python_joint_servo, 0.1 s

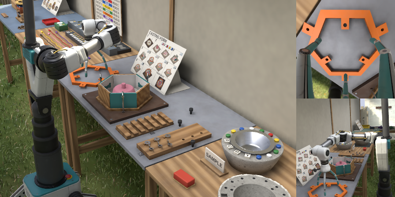R joints 102 -13 -101 67 -77 81 -25, 445 271 52, 0 0 -100, 23 -97 0, 175, tips 0 -97 199, 84 48 200, -84 48 199. Torso joints 309. Base. Camera -581 -1978 1138, 48 74 -47, 84 -55 -1
arm.servo_j([1.785, -0.235, -1.764, 1.163, -1.351, 1.421, -0.431])
arm.gripper.move(0.175)
arm.move_thumb(0.000, -0.097, 0.199)
arm.move_index(0.084, 0.048, 0.200)
arm.move_middle(-0.084, 0.048, 0.199)
torso.move(0.309)
base.move(0.000, 0.000, 0.000)

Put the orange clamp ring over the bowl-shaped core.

arm.servo_j([1.772, -0.243, -1.774, 1.152, -1.358, 1.411, -0.435])
